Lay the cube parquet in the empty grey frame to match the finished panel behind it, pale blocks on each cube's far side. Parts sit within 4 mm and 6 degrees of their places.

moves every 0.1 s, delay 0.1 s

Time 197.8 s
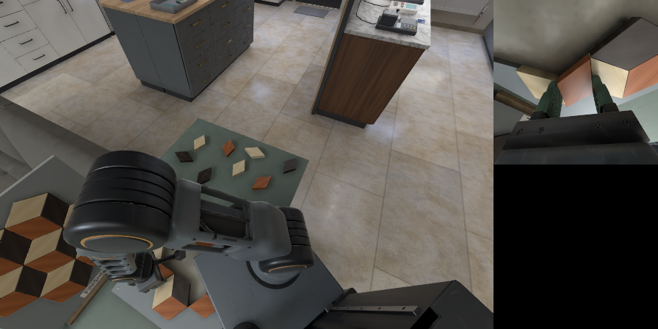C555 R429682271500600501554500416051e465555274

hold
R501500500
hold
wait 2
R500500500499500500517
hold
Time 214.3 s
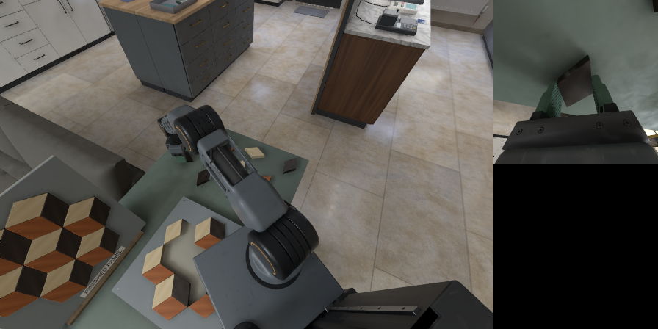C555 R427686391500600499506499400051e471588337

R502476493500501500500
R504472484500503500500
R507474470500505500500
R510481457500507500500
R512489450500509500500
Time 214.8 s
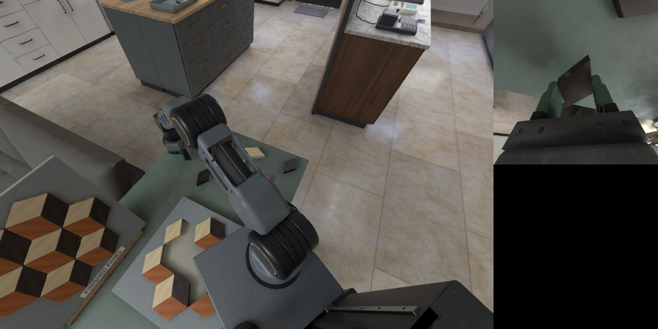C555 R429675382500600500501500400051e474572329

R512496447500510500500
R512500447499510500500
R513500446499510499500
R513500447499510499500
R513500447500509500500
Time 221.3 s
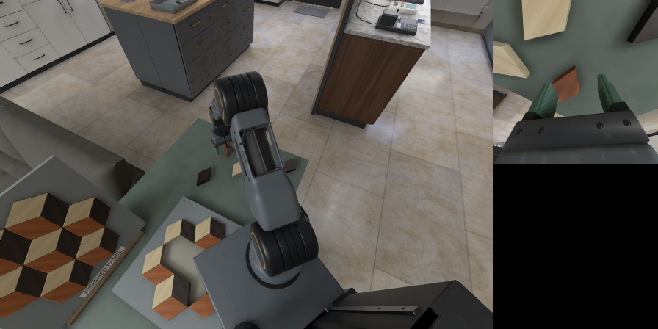C555 R477679399500600499410500456068e497570341

R505510517
R502507509
R500504503
hold
R500500500500501500500
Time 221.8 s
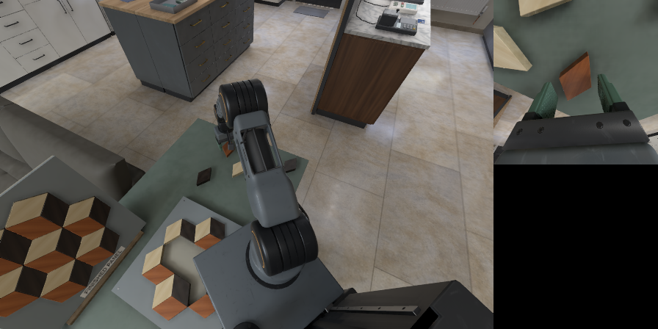C555 R478683404500600500409500458068e497575345

hold
hold
hold
R500505500
R500510500
R500511500500501500500
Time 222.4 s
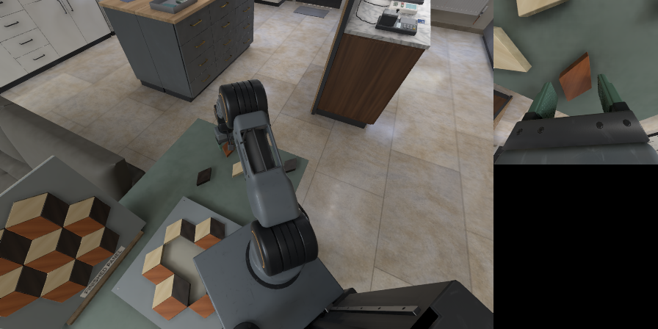C555 R478685404500600499409500459068e497576345

R500507500
R500503500
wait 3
R500500500500500500480
hold
hold
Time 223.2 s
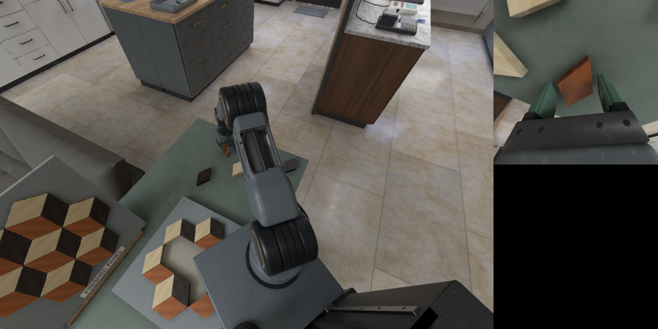C555 R478686404500600500408500460068e497577346

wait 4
R500500500500500500496
hold
hold
R500493500
R499485499
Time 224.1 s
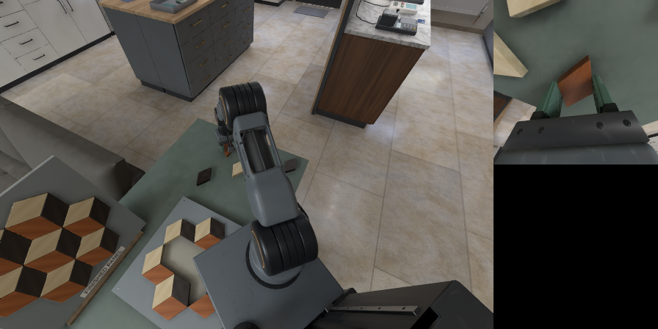C555 R478686404500600499408500460051e497577346

R497477493500502500500
R495473483500506500500
R490475469500511500500
R486480457500516500500
R482489448500519500500
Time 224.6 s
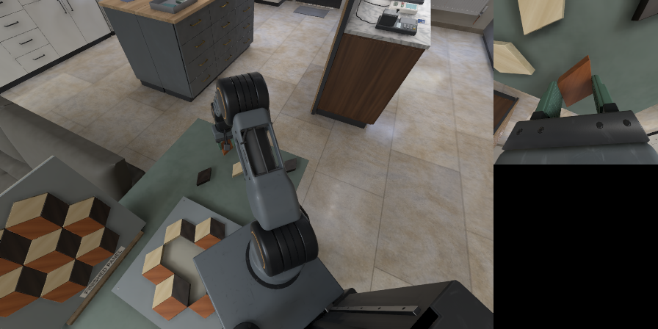C555 R474674392500600500403500474051e496564336

R482496446499520500500
R482500445499520500500
R482501445499520500500
R482500445499520500500
R482500446500520500500
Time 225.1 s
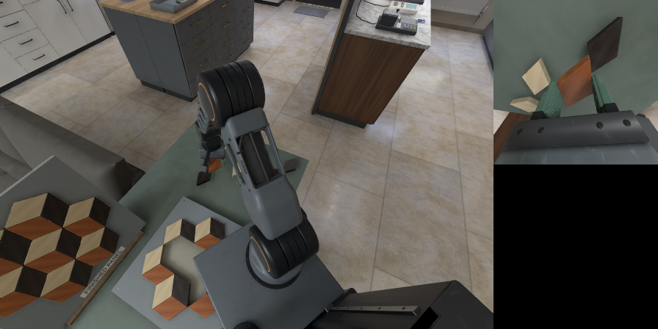C555 R465673364501600500400501510051e491553323

R482500446500520500500
R481500445499520501500
R481500446499520501500
R482500445499520500500
R482500445500520500500
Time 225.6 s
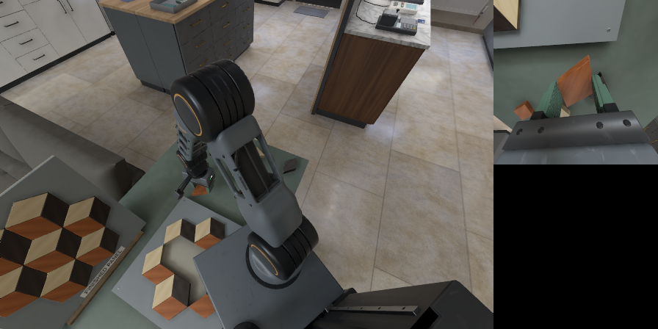C555 R455673336501600500410501544051e485548309

R481500445500521500500
R481501445499521501500
R481503446499520501500
R482505447499519500500
R483506451499518500500
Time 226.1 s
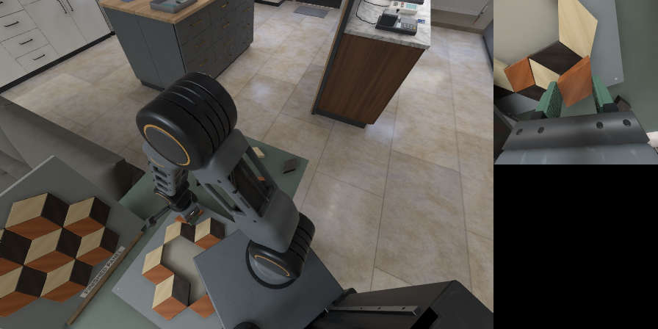C555 R447673310500600500429500571051e479546295

R486507460499515500500
R490507470500511500500
R493506482500507500500
R496504491
R498502497499501501500
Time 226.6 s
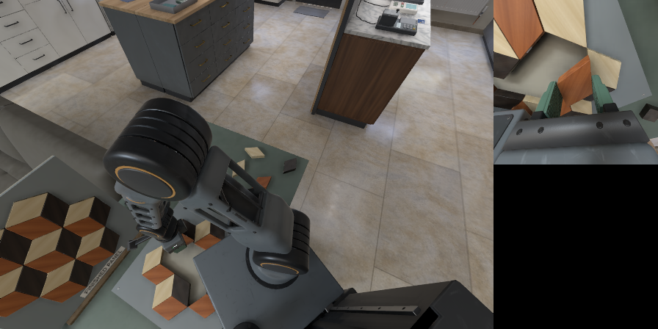C555 R442677294501600500445501584051e474548288

hold
hold
hold
hold
R500503501
R500507500
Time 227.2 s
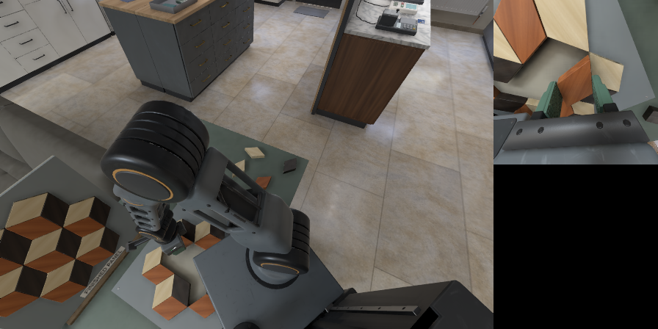C555 R441677294500600499446501584051e473549288

R500509500
R500509500
R500507502
R500506503
hold
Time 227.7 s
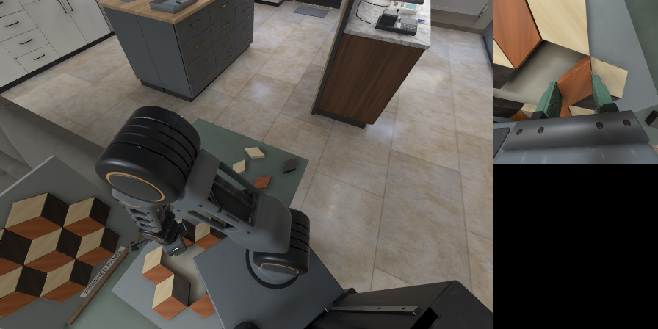C555 R441682294500600499446501584051e470552289

R500502500
hold
hold
hold
R500500500500500500517
hold
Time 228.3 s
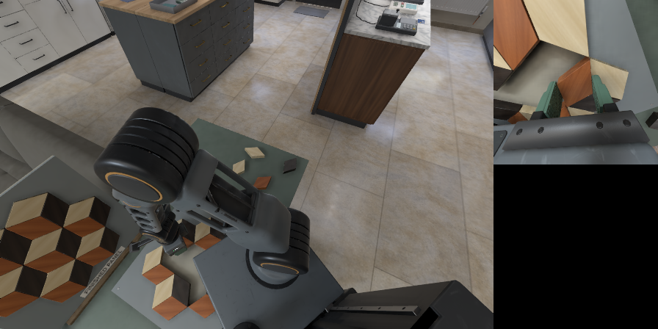C555 R441682294500600499446501584051e469552289

hold
hold
hold
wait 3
R500496500
R501492502
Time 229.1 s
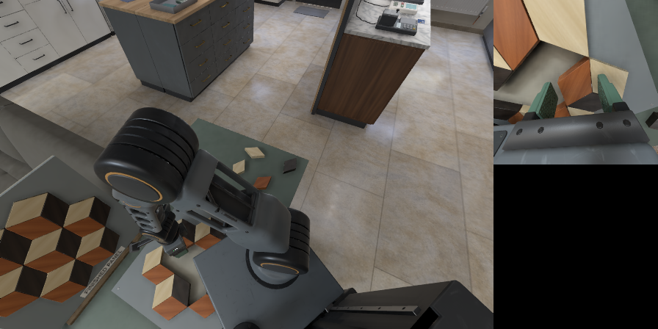C555 R441682294500600499446501584068e470552289

R502487508
R503485517500501500500
R505486531
R508489542500501500500
R509494549500501500500
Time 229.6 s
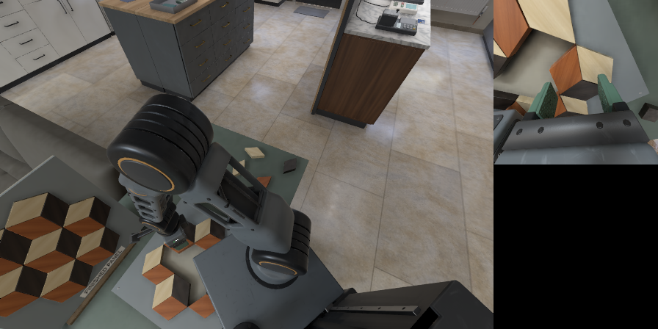C555 R443676304500600499447501584068e477548295

R509498550501502499500
R509500550
R509500550501501500500
R509500550500501500500
R509501551500502500500
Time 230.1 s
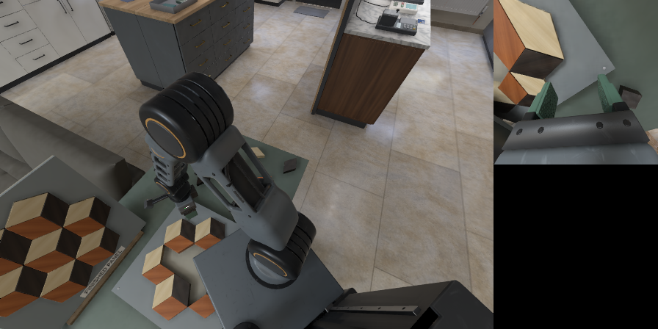C555 R448674329500600499449501586068e480550308

R509503551
R509506550501501500500
R509509548501501499500
R508511544
R506512537501501500500
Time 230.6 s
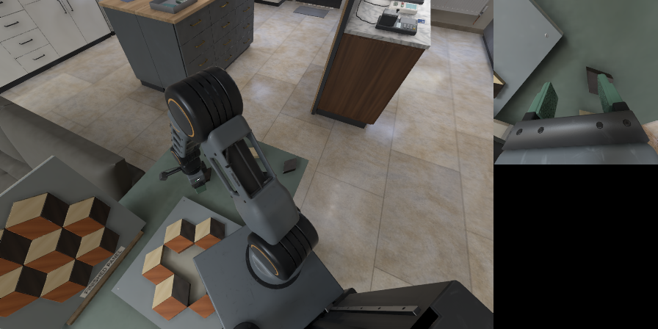C555 R452677354501600499451501587068e482557321

R504512528
R503510516
R501507508
R500503502
hold
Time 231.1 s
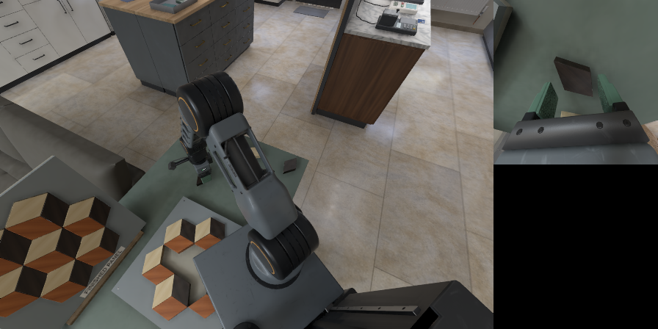C555 R454682365500600500451500587068e482562327

R500500500
R500500500
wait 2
R500505500
R500510500
R500510500
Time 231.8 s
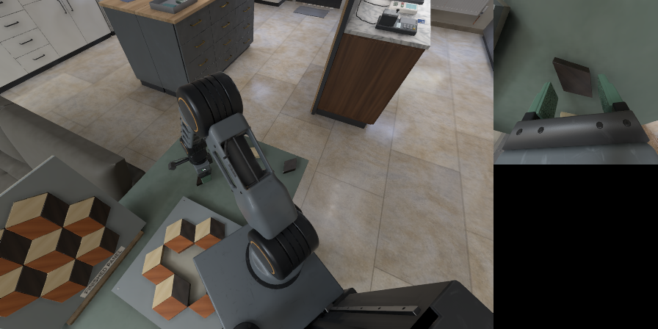C555 R454684365500600500451500587068e482563328

R500507500
hold
hold
hold
R500500500500500500480
hold
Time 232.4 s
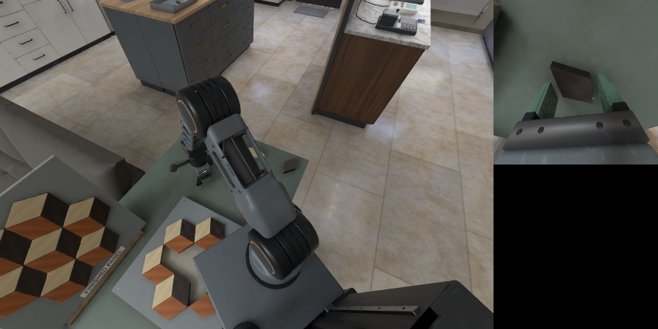C555 R454686365500600500451500587068e481564329

hold
hold
hold
hold
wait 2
R500493500
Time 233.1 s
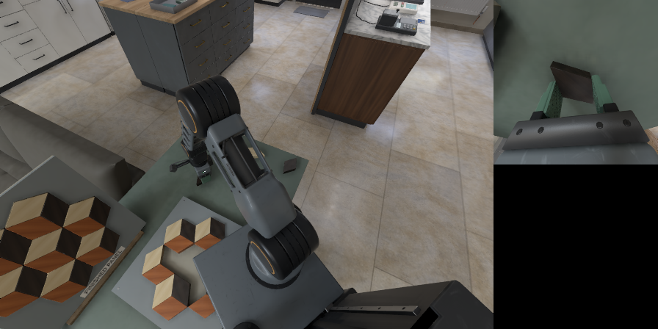C555 R454686365500600500451500587051e481564329

R500486499500499500500
R499477493500497500500
R497473484499494500500
R493474471500489500500
R490481459500485500500
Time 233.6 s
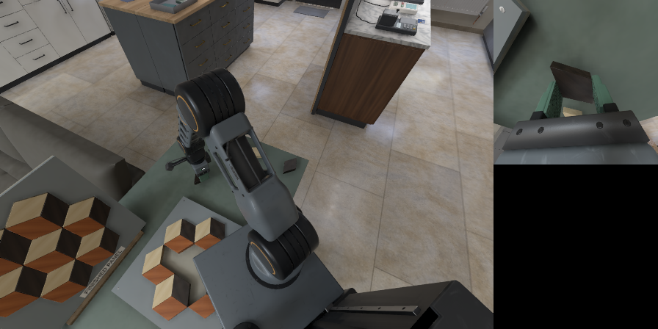C555 R452675358500600500444500583051e484556321

R489490452500482500500
R489496449499480499500
R489500449499480500500
R488500448499480500500
R488500448500480500500
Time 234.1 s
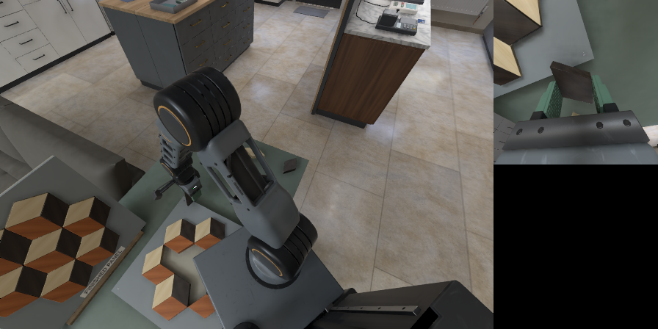C555 R446672330501600500417501556051e481549307

R488500449500480500500
R488501448499480500500
R488500448499480500500
R488501448499480500500
R488503449499480500500
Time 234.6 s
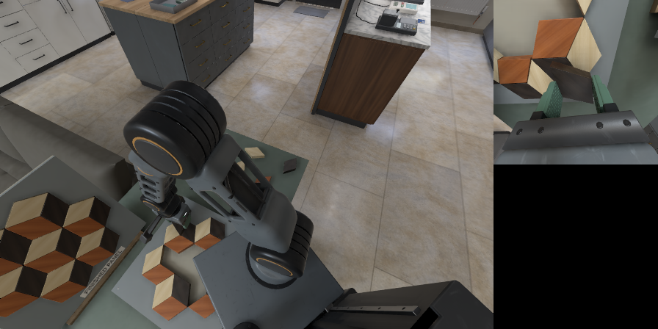C555 R440673303501600500403501523051e477547293

R489505450499481500500
R490506454500482500500
R492507462500485501500
R493507472499489501500
R495506483499494500500
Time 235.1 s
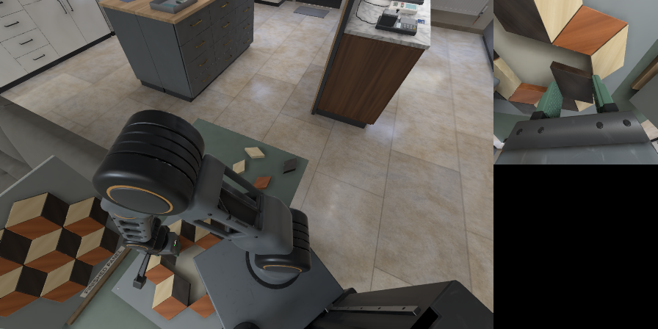C555 R436676284500600500400500497051e472549282

R498504492499497500500
R499502498500499500500
hold
hold
hold
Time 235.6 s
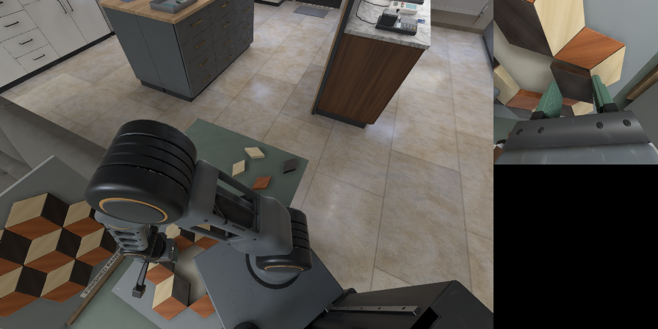C555 R436677283501600500400501495051e471550281

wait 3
R500502500
R500504500
R500505500
R500506500
R501507500
